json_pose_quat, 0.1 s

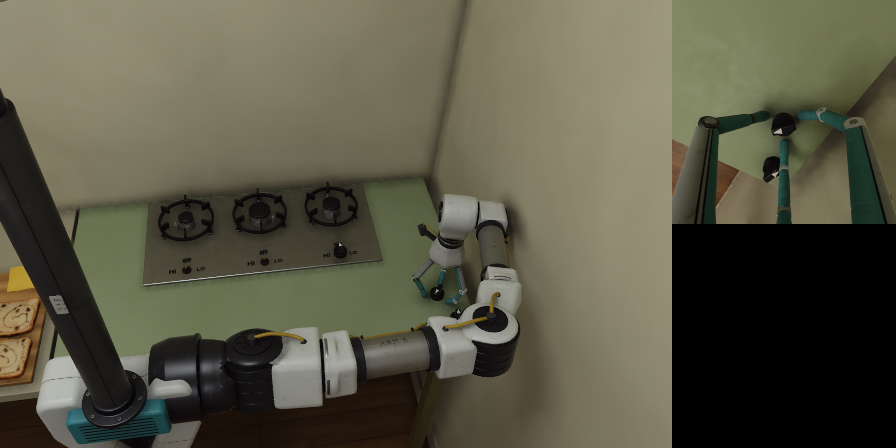R 385 -662 13, 0 -1 -100, 5 -100 1, 50, tips 0 -31 200, 28 16 199, -27 16 200. Base. Camera -444 -243 1227, 66 -12 -74, -15 -99 3
{"arm": {"position": [0.385, -0.662, 0.013], "rotation": [0.006, 1.000, 0.026, 0.000], "gripper": 0.050, "thumb": [0.000, -0.031, 0.200], "index": [0.028, 0.016, 0.199], "middle": [-0.027, 0.016, 0.200]}, "base": [0.000, 0.000, 0.000]}

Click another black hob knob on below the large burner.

{"arm": {"position": [0.385, -0.663, 0.012], "gripper": 0.045, "thumb": [0.000, -0.028, 0.199], "index": [0.024, 0.014, 0.199], "middle": [-0.023, 0.014, 0.199]}}
